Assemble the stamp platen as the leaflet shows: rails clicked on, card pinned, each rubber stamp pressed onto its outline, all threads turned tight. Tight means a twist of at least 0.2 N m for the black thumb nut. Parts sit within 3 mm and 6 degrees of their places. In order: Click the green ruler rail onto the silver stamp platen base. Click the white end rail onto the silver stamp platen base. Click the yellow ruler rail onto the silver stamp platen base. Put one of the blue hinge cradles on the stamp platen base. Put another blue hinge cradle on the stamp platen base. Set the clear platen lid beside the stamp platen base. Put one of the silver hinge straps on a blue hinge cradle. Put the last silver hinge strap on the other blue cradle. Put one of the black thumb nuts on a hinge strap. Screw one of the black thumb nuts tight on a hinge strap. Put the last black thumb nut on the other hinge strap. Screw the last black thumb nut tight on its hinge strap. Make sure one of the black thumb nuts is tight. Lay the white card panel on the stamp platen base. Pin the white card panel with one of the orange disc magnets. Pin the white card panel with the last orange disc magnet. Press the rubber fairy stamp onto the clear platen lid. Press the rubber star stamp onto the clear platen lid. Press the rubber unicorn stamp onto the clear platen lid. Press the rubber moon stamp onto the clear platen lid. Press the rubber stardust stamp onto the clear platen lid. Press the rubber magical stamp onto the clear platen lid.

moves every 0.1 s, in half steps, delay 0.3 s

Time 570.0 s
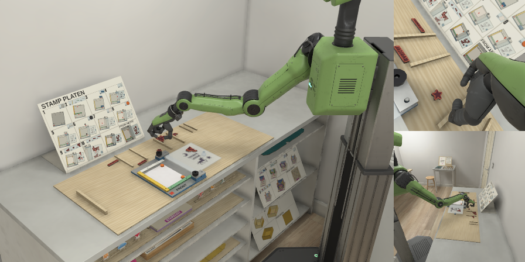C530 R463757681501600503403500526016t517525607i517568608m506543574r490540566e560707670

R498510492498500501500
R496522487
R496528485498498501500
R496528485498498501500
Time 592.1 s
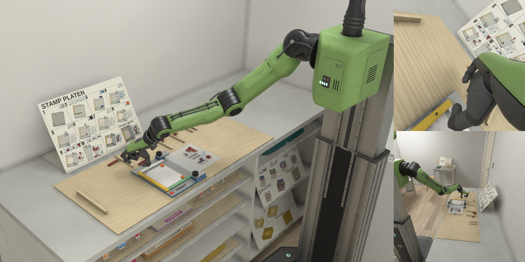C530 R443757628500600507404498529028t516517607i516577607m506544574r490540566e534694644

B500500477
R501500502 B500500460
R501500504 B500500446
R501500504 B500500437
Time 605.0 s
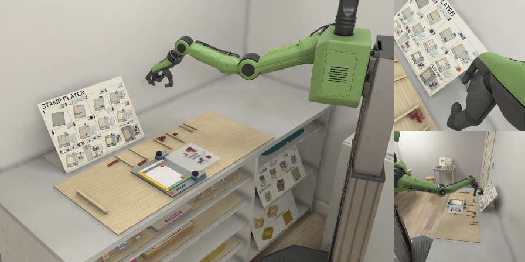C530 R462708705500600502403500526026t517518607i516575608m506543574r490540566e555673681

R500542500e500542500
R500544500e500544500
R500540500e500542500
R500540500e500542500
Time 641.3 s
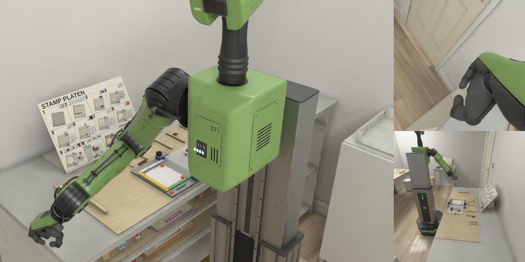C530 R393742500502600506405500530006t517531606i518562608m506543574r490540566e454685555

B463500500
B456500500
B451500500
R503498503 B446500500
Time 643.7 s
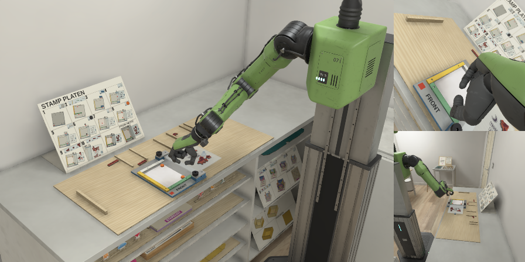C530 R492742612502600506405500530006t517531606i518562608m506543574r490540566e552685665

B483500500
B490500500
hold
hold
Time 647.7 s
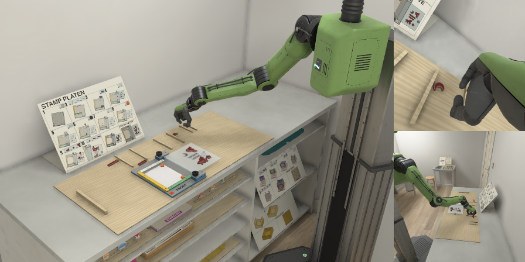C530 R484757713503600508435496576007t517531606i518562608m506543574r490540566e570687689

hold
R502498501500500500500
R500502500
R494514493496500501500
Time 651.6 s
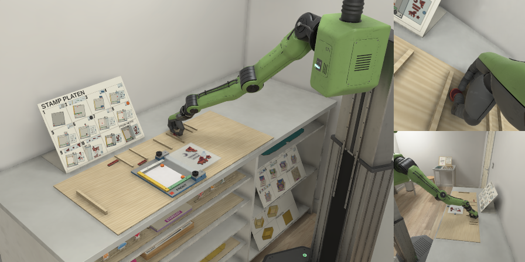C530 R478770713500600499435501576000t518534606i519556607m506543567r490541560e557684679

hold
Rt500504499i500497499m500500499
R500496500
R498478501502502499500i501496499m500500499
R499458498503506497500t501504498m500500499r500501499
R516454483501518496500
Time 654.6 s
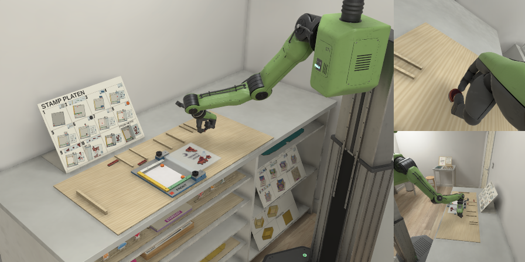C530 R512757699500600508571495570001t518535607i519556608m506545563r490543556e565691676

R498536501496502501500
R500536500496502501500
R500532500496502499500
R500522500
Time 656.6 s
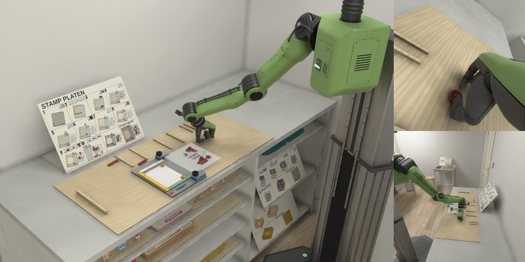C530 R512770699499600503573499569008t517530607i518563608m506544567r490542560e559690671

R500484500504500501500
R502474499505502503500
R502468499507500502500m500500501
R502464499505500503500
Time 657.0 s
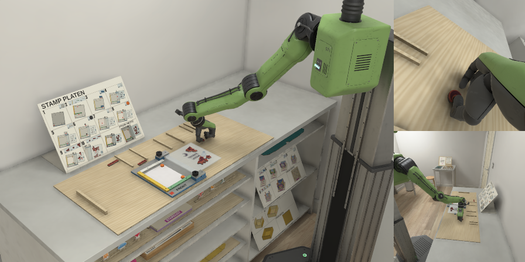C530 R512768699499600504573498569007t517531606i518563608m506544573r490541565e560690672

R502474499504500501500
R500488500
hold
hold
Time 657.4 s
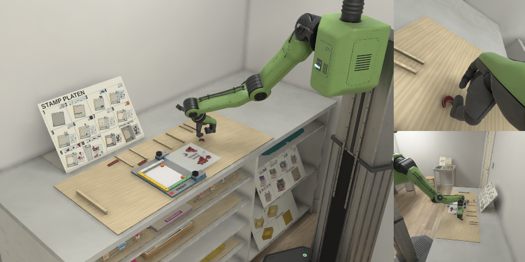C530 R512761699497600508573497568007t517531606i518563608m506544574r490541566e564691674

R501476504502498501500t500492500i499507499
R504456513507492502500
R515468548510482506500
R525492584512472507500
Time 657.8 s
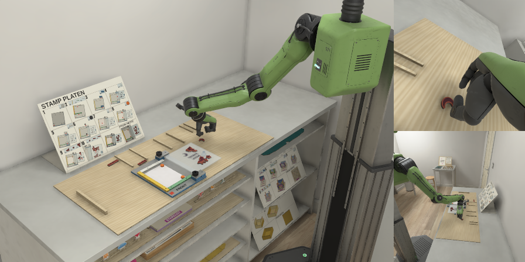C530 R512759699497600509573496569010t517529606i518565608m506544574r490541566e565691675

R529502604514462506500
R528498608516456504500
R526492601515452502500
R523488589515450502500
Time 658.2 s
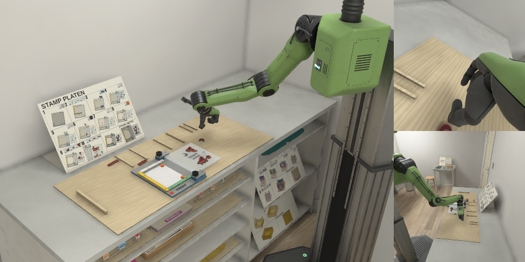C530 R516755715490598517558492581018t517523606i517570607m506544574r490541566e577690688

R521486577512450499500
R518486566512450497500
R515488554509450493500
R514488542506450492500
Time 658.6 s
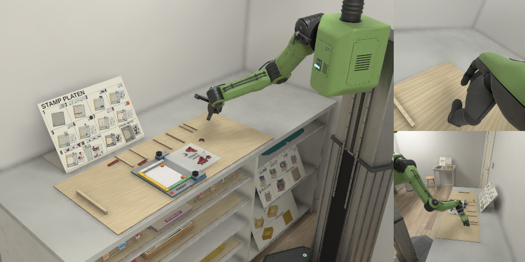C530 R521753735483596522524483595018t517523606i517570607m506544574r490541566e591681704

R514490527504450491500
R515494517501450487500
R516500506500452485500
R517504495498452484500
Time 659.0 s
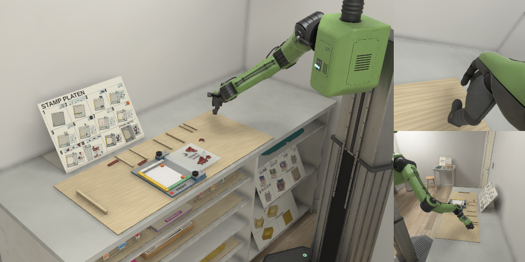C530 R524751745480596519486478596018t517523606i517570607m506544574r490541566e598669716

R522510488495452483500
R526514482495454481500
R531518477494454479500
R533518476494454479500
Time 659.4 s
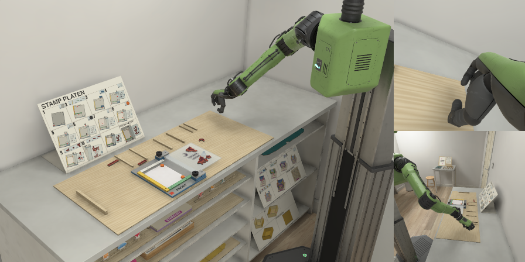C530 R529752743488599510446485583018t517523606i517570607m506544574r490541566e600657723

R535516476495456481500
R535514476495458483500
R531510479494466485500
R527506484495474489500
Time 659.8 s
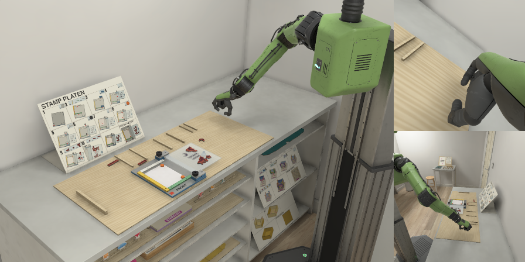C530 R535756739499600505422496563018t517523606i517570607m506544574r490541566e601651725

R514502492496486495500
hold
R502500499500500500500
hold
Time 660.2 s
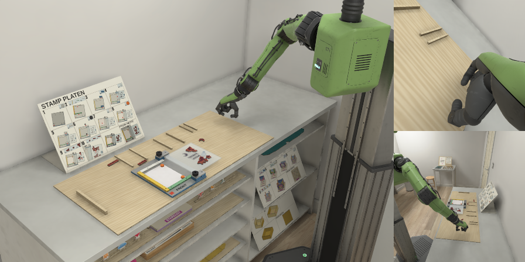C530 R541757735507600502411505546018t517523606i517570607m506544574r490541566e601647726

hold
B500500501
B500500510
B500500526
R498498499 B500500544
R497498497 B500500557
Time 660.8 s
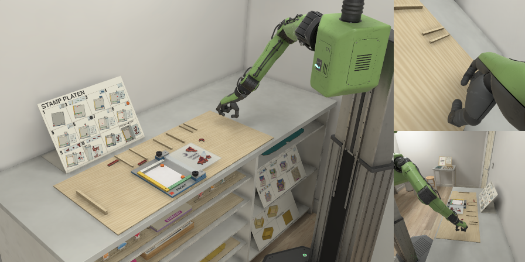C530 R540757734507600502411505545018t517523606i517570607m506544574r490541566e600647726

R497498497 B500500562
B500500560
B500500553
B500500540
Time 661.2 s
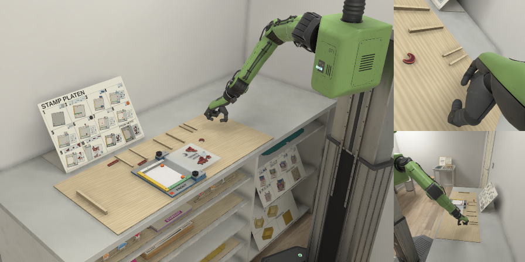C530 R521757718506600503405505531018t517523606i517570607m506544574r490541566e582647719

B500500522
R502502501
R503502503
hold
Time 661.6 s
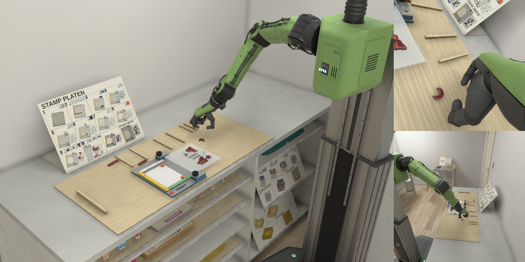C530 R509757703506600504402505519018t517523606i517570607m506544574r490541566e569647712

hold
hold
R500516492499500502500
R500532484495500505500
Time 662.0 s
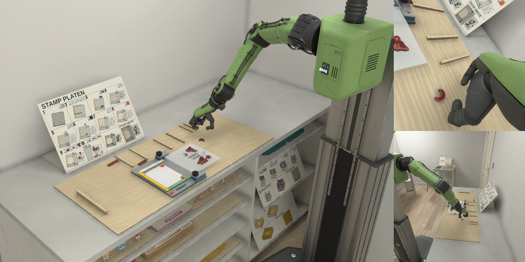C530 R509757704506600504402505519018t517523606i517570607m506544574r490541566e569647712

R499540482496500507500
R497538482495500505500
R498530486
R498518492499500502500
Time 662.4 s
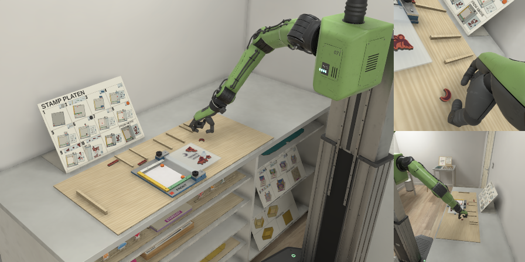C530 R509763701503600502402502519018t517523606i517570607m506544574r490541566e576657710

R498514499
R500514500
R500512500
R498508501
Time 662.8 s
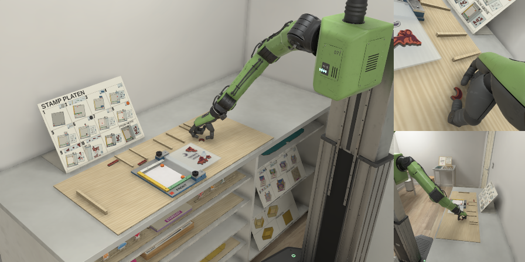C530 R509768699501600500402501519018t517523606i517570607m506544574r490541566e579664707

hold
R500502500
hold
hold
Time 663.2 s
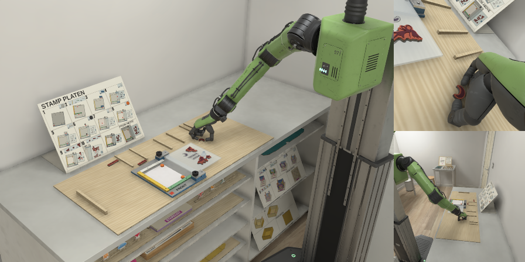C530 R509770699500600500402500519018t517523606i517570607m506544574r490541566e580666706

Rt500504500i500496501
Rt500505500
Ri500495500
R502500499500500500500i501495500
Rt500502500i501495500
Rt500498500i500499500
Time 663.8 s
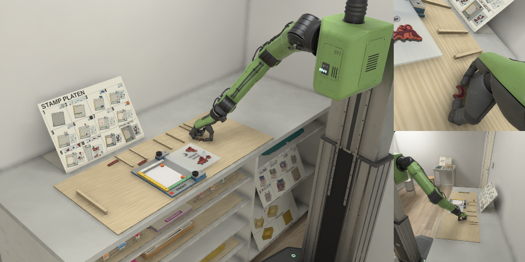C530 R509770699500600500402500519013t517527606i517567608m506544574r490541566e580667706

Rt500501499i500498499m500500499r500500499
Rt500503498i500496497m500500497r500500497
Rt500504498i501496498
Rt501505498i501494498m500500497r500500497
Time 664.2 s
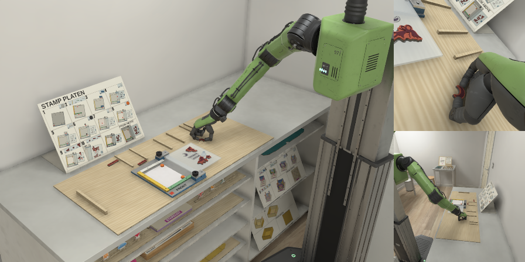C530 R509770699500600500402500519012t517527607i518565608m506544574r490541566e580666706

Rm500500497r500500497
Rm500500497
Rm500500497r500500497
hold
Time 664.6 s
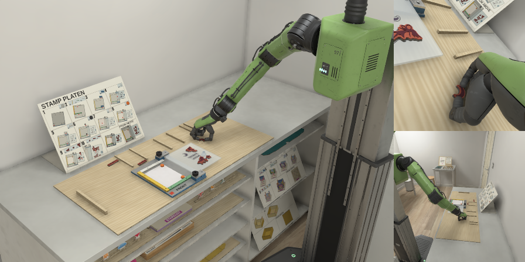C530 R509770699500600500402500519010t518529606i518564607m506544570r490541562e580666706

Rm500500497r500501497
R499500498
Rm500500497
Rm500501498r500501499
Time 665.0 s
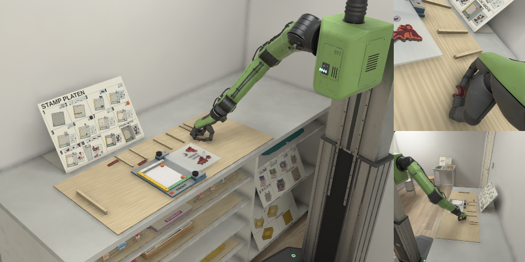C530 R509770699500600500402500519010t518529606i518564608m506544567r490541559e580666706

hold
hold
R498478501501502498500
R497454503
R495434504505508496500
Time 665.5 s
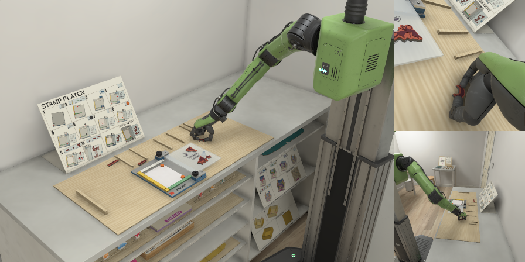C530 R509770699500600500402500519010t518529606i518564608m506545563r490542556e580666706

R490428503510516497500
R478446502510526506500
R466470503508538514500
R462488504505544519500
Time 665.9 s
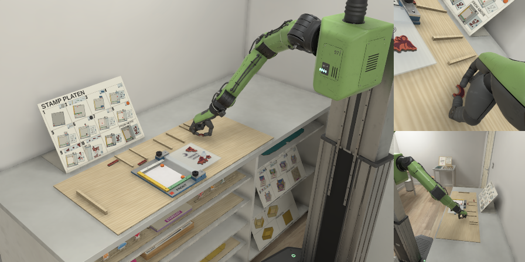C530 R508759700502600503403501524010t518529606i518564608m506545563r490542556e571651711

R467496501505546517500
R472502495502546516500
R475504484499546513500
R482506472498548509500
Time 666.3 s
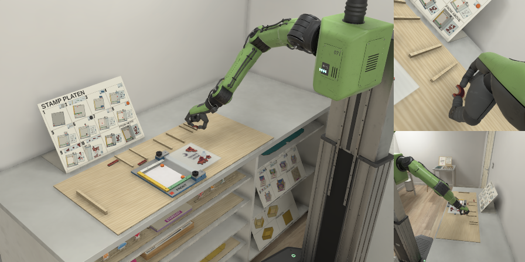C530 R500754701493599509414490550010t518529606i518564608m506545563r490542556e571657709

R489508461497548505500
R493510446494548502500
R496510433491548498500
R500508419490544494500t499504498r499501499
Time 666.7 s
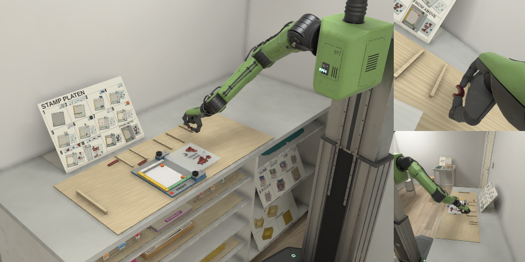C530 R496755695489599512442484580010t518529606i518564608m506545563r490542556e572673699

R501504415490538493500
R502500425490528493500
R503498443492520494500
R502498470
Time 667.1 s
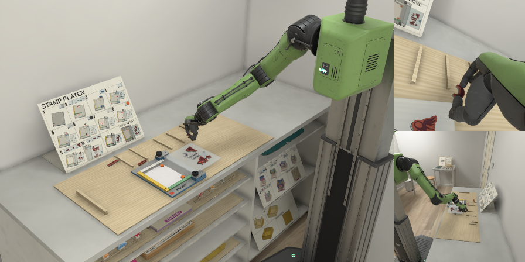C530 R495757681494600508468491594010t518529606i518564608m506545563r490543556e568687683

R499500490
hold
hold
R500500500500500500500 B500500502
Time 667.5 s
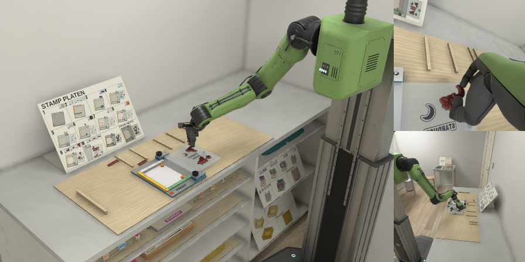C530 R496757671499600504479496598010t518529606i518564608m506545563r489543555e566690676

B500500511
B500500524
R499500498 B500500531
B500500526
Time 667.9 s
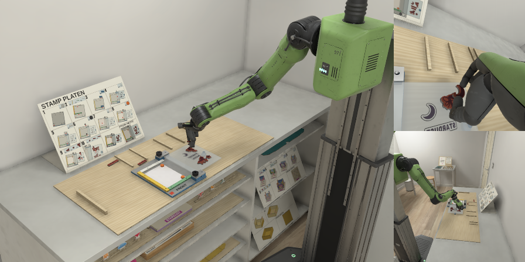C530 R495757670499600504479496598010t518529606i518564608m506545563r489543555e565690675

hold
hold
hold
hold
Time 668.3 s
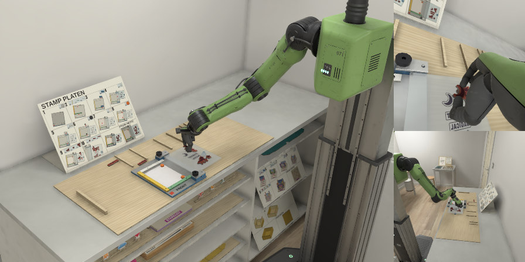C530 R491757659498600504471496596010t518529606i518564608m506545563r489543555e561690670

hold
hold
R500516500498500499500
R500530500495500497500
